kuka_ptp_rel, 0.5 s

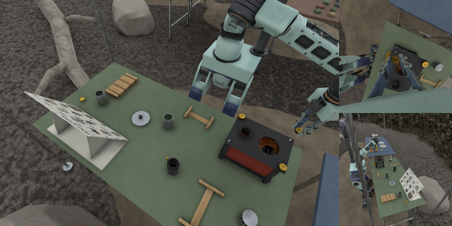R joints -11 52 71 97 -51 71 -33, 303 425 252, -1 -1 -100, 80 61 -1, 25. Torso joints 357. Base. Camera 905 207 866, -50 -33 -80, -54 84 0

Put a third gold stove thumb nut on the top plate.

PTP_REL {A1 -0.66, A2 0.49, A3 -0.69, A4 -0.01, A5 -0.46, A6 -0.58, A7 0.38}
GRIP(13.6)
